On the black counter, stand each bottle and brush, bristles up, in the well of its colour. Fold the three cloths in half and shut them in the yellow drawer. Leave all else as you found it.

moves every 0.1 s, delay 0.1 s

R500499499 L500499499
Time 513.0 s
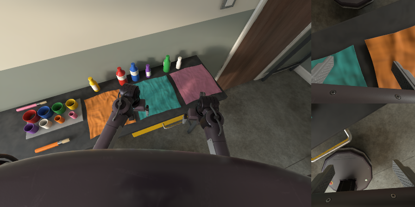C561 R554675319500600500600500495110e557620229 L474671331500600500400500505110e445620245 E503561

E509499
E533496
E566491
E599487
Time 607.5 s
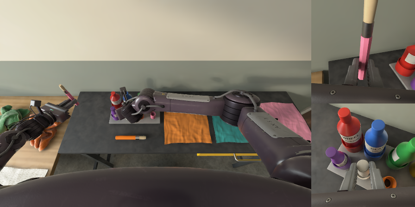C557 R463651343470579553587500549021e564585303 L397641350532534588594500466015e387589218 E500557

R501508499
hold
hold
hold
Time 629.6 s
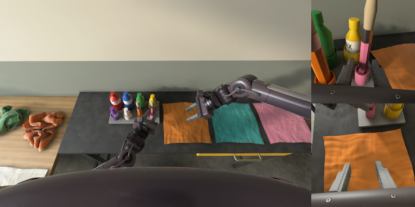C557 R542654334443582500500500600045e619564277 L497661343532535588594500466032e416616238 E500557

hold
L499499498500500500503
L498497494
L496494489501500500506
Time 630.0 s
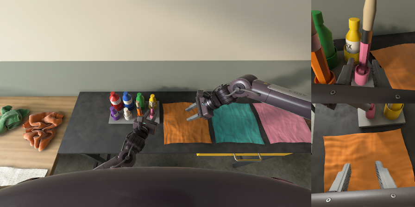C557 R542654334443582500500500600045e619564277 L497661343532535588594500466032e416616238 E500557

L493491482
L492489479
L493491481
L495494487
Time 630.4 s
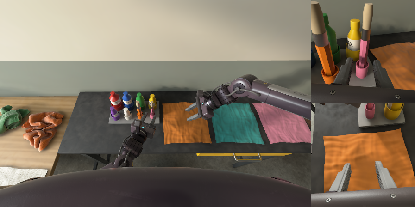C557 R542654334443582500500500600045e619564277 L494658336532534588594500465038e412614234 E500557

L497496494
L498498498500500500503
hold
hold
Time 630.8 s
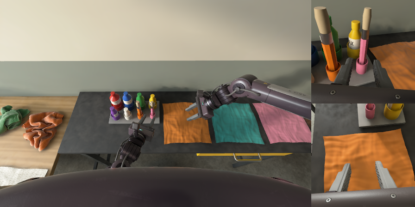C557 R542654334443582500500500600045e619564277 L493656333532534588594500465038e410613232 E500557

hold
hold
hold
hold
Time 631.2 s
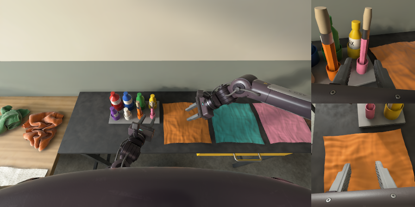C557 R542654334443582500500500600045e619564277 L493656333532534588594500466041e410612232 E500557

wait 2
B498498500
B491490500
B482479500
L503498496500500500500 B474469500
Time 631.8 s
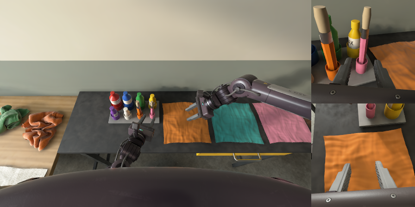C557 R542654334443582500500500600045e620564276 L494657333532534588594500466041e411612230 E500557

B468462500
B463456499
B461454500
B462455500
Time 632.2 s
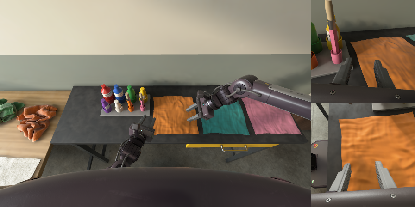C557 R542654334443582500500500600045e619564276 L493656333533534588594500465041e410612231 E500557

B465459500
B470465499
B477473500
B485483500
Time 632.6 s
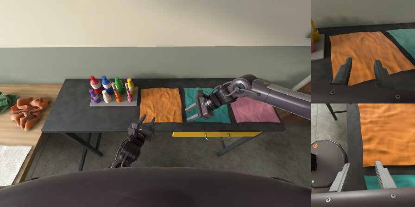C557 R541654335442582500500500600045e617564278 L492656334532534588594500466041e409613233 E500557

B494493500
hold
hold
hold
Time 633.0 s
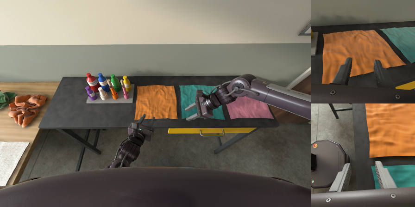C557 R541654335443582500500500600045e617564278 L492656334532534588594500466041e408612233 E500557

hold
hold
hold
hold
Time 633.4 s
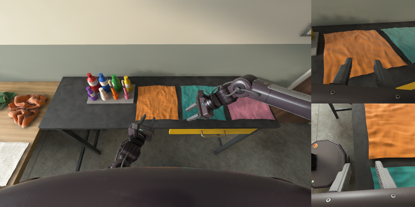C557 R542654334443582500500500600045e619564277 L493656333532534588594500465041e410612232 E500557

hold
hold
R498500502500500499500 L498499501498497498500
R497501504500500497500 L497498502496494497500
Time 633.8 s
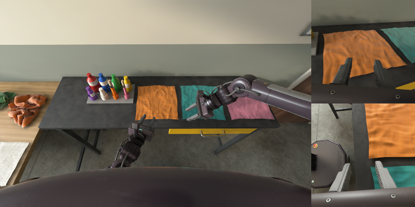C557 R542654334443582500500500600045e619564277 L493656333532534588594500466041e410613232 E500557

R496503508500500495500 L495498505494491495500
R495505511500500494500 L493498508493488494500
R494505512500500493500 L492498509492486493500
R494504512500500493500 L493497509491486493500
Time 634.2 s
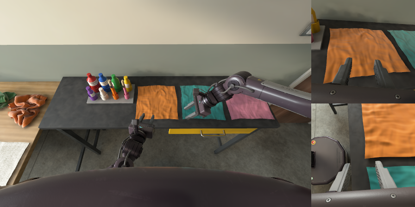C557 R540655338448585500500500600045e615565282 L491656336523540589597491479041e414615231 E500557

R494504511501500494500 L493497508491486493500
R495504511501500493500 L493497508492486493500
R494504512500500493500 L493498508492487493500
R494504512500500494500 L493498508492487493500
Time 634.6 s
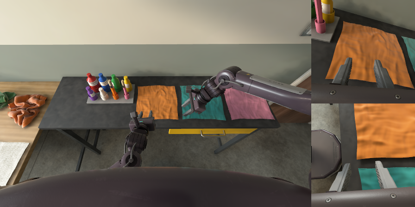C557 R538658344457590500500500600045e610566288 L488655340509550586598479502041e424618230 E500557

R494505512500500493500 L493498508491486493500
R494504512500500493500 L493498507491486493500e522505513
R494503512500500494500 L494498506492487494500e515503520
R495504511500500493503 L494498507492487494500e512502524
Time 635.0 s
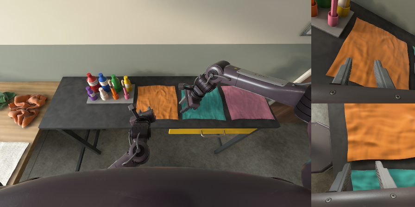C557 R536660349465594500500500600045e602566295 L486655343500559581593471522041e433620233 E500557

R494504511501500493500 L494499507491486493500e516502522
R494504512501500493500 L494500506491486493500e516501523
R495504512500500494500 L495499506492487493500e512499526
R494504511500500494500 L495500506492487493500e509498529
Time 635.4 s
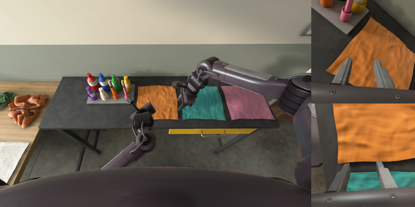C557 R534662355475597500500500600048e594566301 L483655347490571570582466547041e439621243 E500557

R494503511500500493500 L495501506491487493500e507496530
R494503512500500493500 L495501506491487493500e507494531
R495504512500500493500 L495501506491486493500e506493530
R495504511501500494500 L496502506492486493500e505493528
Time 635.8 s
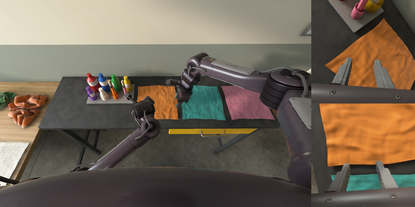C557 R532664360483599500500500600048e583566306 L482655350485580559569465564041e442619255 E500557

R494503511501500494500 L496502508492487493500e506492525
R495504511500500493500 L496503509491487493503e508492522
R495505510500500493500 L496504510491487493500e510493518
R496505508500500494500 L495505510492487493504e513494514
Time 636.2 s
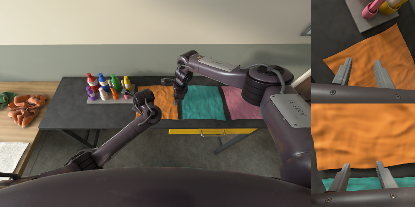C557 R529666366494600500500500600048e570566309 L480657354483589543547469583041e444616265 E500557

R498504504501500496500 L496506509492487493500
R499503501 L498507508491487493500
R500503500 L499507508491486493500
R500504499 L499508509492486493503
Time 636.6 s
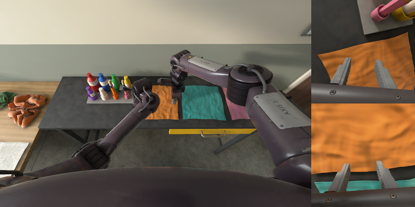C557 R529668369500600500500500600048e562567310 L479660359486595527527477594045e451613271 E500557

R500504498 L499508509492487494500
R499504498 L499507508493488494500
L499504504496493496500e506494507
Le494501499
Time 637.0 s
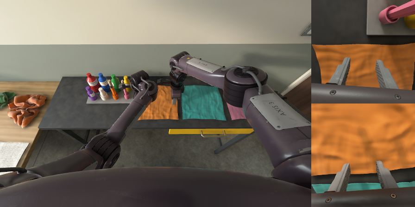C557 R528670369500600500500500600048e559568310 L478663362491599514508487599048e459609277 E500557

R500498497500500500500 L498499498500500500500e491504497
Le492503497
Le493503497
L500498500e495502497
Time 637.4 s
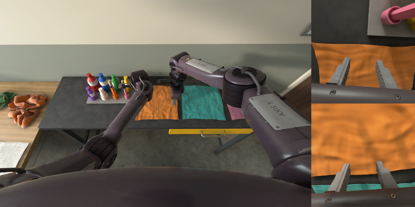C557 R528671369500600500500500600048e559569310 L478664363492599510503490599048e455611275 E500557

R501500498 L499501501499497499500e499500501
R500501498 L499504505496492496500e509493509
R500503498 L500507507493489494503e516488516
R500504498 L500509507494490494500
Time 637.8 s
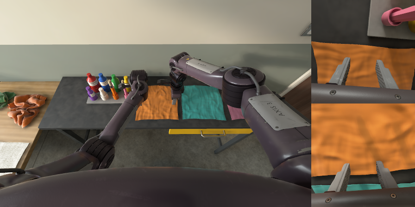C557 R528671369500600500500500600048e559569310 L478665365494600507497492600048e455611276 E500557

R501504498 L500511505496493496500
R501503497 L500511503498497498500
R500503496 L499511502
R500503497 L499511501
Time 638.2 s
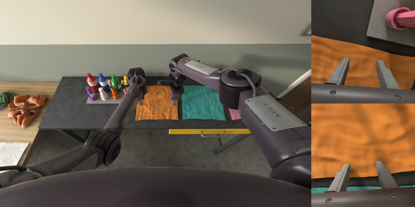C557 R528674369500600500500500600048e557570309 L478670367500600500486500599051e459607280 E500557

R500503497 L500510500
R500502497 L500507500
L499504500
hold
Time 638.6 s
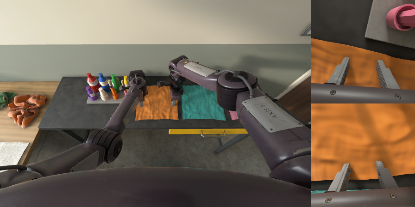C557 R528675369500600500500500600048e556571309 L478675368500600500486500599051e461605281 E500557

hold
L500499499
hold
hold
R502498496
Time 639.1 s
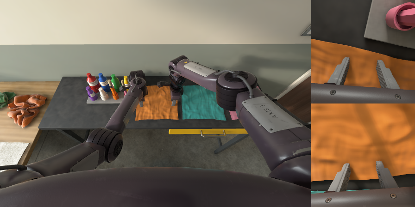C557 R528675369500600500500500600048e556571309 L478676368500600500486500599051e461605282 E500557

L499499498
hold
hold
hold
R500500497 L499500499
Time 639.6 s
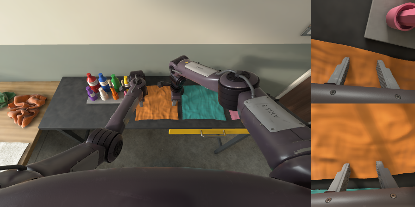C557 R528675369500600500500500600048e557571309 L478676368500600500486500599051e460605281 E500557

R500501497 L499501499
R500501497 L500501499500500500497
hold
hold
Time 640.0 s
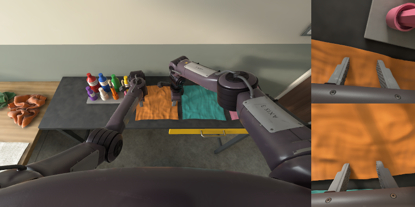C557 R528676369500600500500500600048e556572309 L478676369500600500486500599051e461605282 E500557

hold
hold
hold
R500500497500500500497 L499501498500500500497
hold
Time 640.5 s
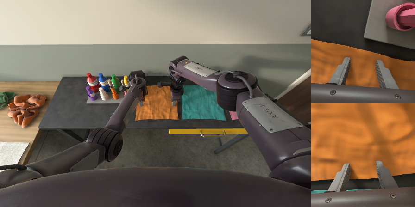C557 R528676369500600500500500600048e556572309 L478676369500600500486500599048e461605282 E500557

hold
hold
hold
R501500498500500500497
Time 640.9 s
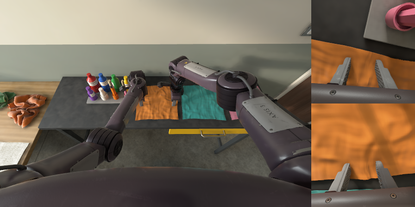C557 R528676369500600500500500600047e556572309 L478676369500600500486500599045e461605282 E500557

hold
hold
hold
R501500497500500500497 L499501498500500500495
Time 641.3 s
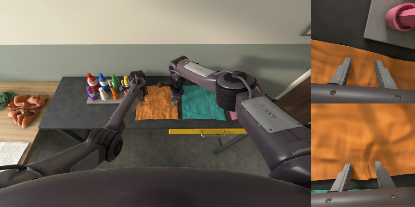C557 R528676369500600500500500600043e555572309 L478676369500600500486500599045e461605282 E500557

hold
hold
hold
hold
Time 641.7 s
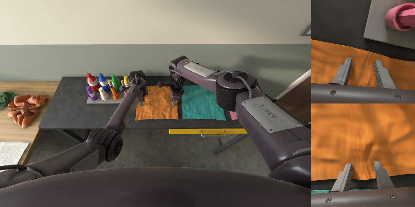C557 R528676369500600500500500600040e555572309 L478676369500600500486500599041e461605282 E500557

hold
R500500497500500500495 L499501498500500500495
hold
L499501498500500500497
hold
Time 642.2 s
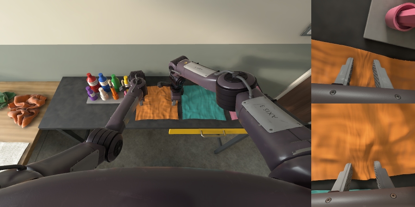C557 R528676369500600500500500600040e555572309 L478676369500600500486500599036e461605282 E500557

hold
R501500497500500500497
hold
hold
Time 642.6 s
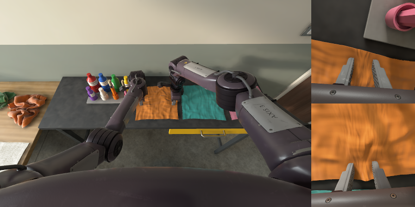C557 R528676369500600500500500600033e555572309 L478676369500600500486500599034e461605282 E500557

R501500497500500500497 L500501498500500500497
hold
hold
L499501498500500500497
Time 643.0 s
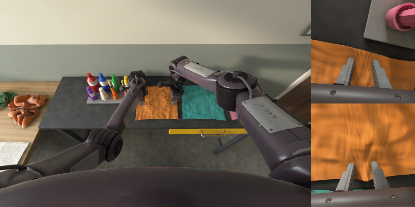C557 R528676369500600500499500600030e556572309 L478676369500600500486500599031e461605282 E500557

hold
hold
R501500497500501500495 L499501498500500500497
hold
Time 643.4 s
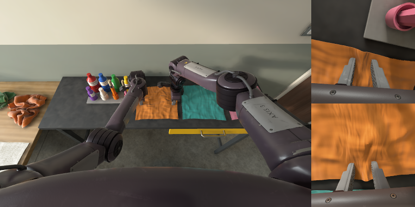C557 R528676369500600500499500600030e556572309 L478676369500600500486500599029e461605282 E500557

R501500497500500500495 L499501498499500500497
hold
hold
R501500498500500499497
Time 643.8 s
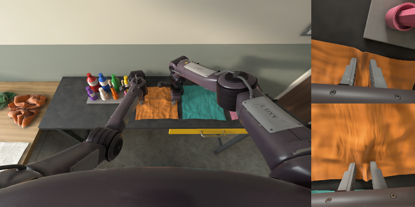C557 R528676369500600500500500600026e556572309 L478676369500600500486500599023e461605283 E500557

hold
hold
hold
R501500497501500500497 L500501498500500500497
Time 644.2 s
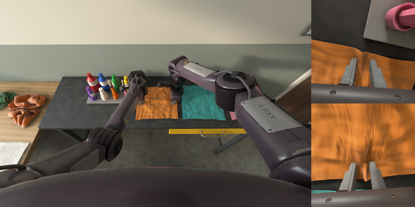C557 R528676369501600500500500600023e555572309 L478676369500600500486500599023e461605283 E500557

hold
hold
L499501497
hold
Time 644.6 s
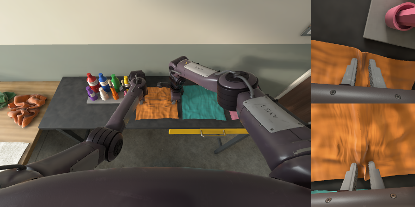C557 R528676369500600500500500600020e556572309 L478676369500600500486500599021e461605282 E500557

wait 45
R501500497500500500495 L499501498500500500495
hold
hold
hold
